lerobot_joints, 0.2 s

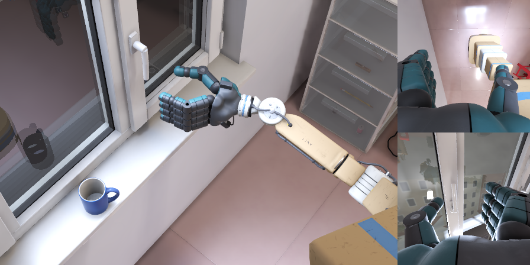R joints 16 35 87 -84 24 32, 719 -333 343, 91 41 -1, -41 91 0, 102, tips 0 -66 180, 43 62 184, 14 62 184, -14 62 184, -43 62 184. L joints 33 93 136 -62 108 -31, 288 337 464, -3 0 -100, 0 -100 0, 156, tips 0 97 180, 43 -93 183, 14 -93 183, -14 -93 183, -43 -93 183. Torso joints 559. Camera 105 360 1532, 34 -44 -83, -77 -64 2
{"right_j1.pos": 15.9, "right_j2.pos": 35.5, "right_j3.pos": 87.1, "right_j4.pos": -83.9, "right_j5.pos": 24.5, "right_j6.pos": 31.8, "right_grip.pos": 65, "right_thumb_x.pos": 0.0, "right_thumb_y.pos": -65.7, "right_thumb_z.pos": 180.5, "right_index_x.pos": 42.7, "right_index_y.pos": 61.6, "right_index_z.pos": 183.5, "right_middle_x.pos": 14.2, "right_middle_y.pos": 61.6, "right_middle_z.pos": 183.5, "right_ring_x.pos": -14.2, "right_ring_y.pos": 61.6, "right_ring_z.pos": 183.6, "right_little_x.pos": -42.7, "right_little_y.pos": 61.6, "right_little_z.pos": 183.5, "left_j1.pos": 32.9, "left_j2.pos": 93.0, "left_j3.pos": 135.7, "left_j4.pos": -62.0, "left_j5.pos": 108.1, "left_j6.pos": -30.8, "left_grip.pos": 100, "left_thumb_x.pos": 0.0, "left_thumb_y.pos": 96.6, "left_thumb_z.pos": 180.2, "left_index_x.pos": 42.7, "left_index_y.pos": -93.4, "left_index_z.pos": 183.4, "left_middle_x.pos": 14.2, "left_middle_y.pos": -93.4, "left_middle_z.pos": 183.4, "left_ring_x.pos": -14.2, "left_ring_y.pos": -93.4, "left_ring_z.pos": 183.4, "left_little_x.pos": -42.7, "left_little_y.pos": -93.4, "left_little_z.pos": 183.4, "t1.pos": 559.0}

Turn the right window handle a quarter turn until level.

{"right_j1.pos": 16.2, "right_j2.pos": 36.6, "right_j3.pos": 83.8, "right_j4.pos": -67.1, "right_j5.pos": 22.0, "right_j6.pos": 16.3, "right_grip.pos": 65, "right_thumb_x.pos": 0.0, "right_thumb_y.pos": -66.4, "right_thumb_z.pos": 180.4, "right_index_x.pos": 42.7, "right_index_y.pos": 61.8, "right_index_z.pos": 183.5, "right_middle_x.pos": 14.2, "right_middle_y.pos": 61.8, "right_middle_z.pos": 183.5, "right_ring_x.pos": -14.2, "right_ring_y.pos": 62.8, "right_ring_z.pos": 183.6, "right_little_x.pos": -42.7, "right_little_y.pos": 61.8, "right_little_z.pos": 183.5, "left_j1.pos": 33.0, "left_j2.pos": 93.1, "left_j3.pos": 135.7, "left_j4.pos": -62.0, "left_j5.pos": 108.1, "left_j6.pos": -30.7, "left_grip.pos": 100, "left_thumb_x.pos": 0.0, "left_thumb_y.pos": 96.6, "left_thumb_z.pos": 180.2, "left_index_x.pos": 42.7, "left_index_y.pos": -93.4, "left_index_z.pos": 183.4, "left_middle_x.pos": 14.2, "left_middle_y.pos": -93.4, "left_middle_z.pos": 183.4, "left_ring_x.pos": -14.2, "left_ring_y.pos": -93.4, "left_ring_z.pos": 183.4, "left_little_x.pos": -42.7, "left_little_y.pos": -93.4, "left_little_z.pos": 183.4, "t1.pos": 559.0}
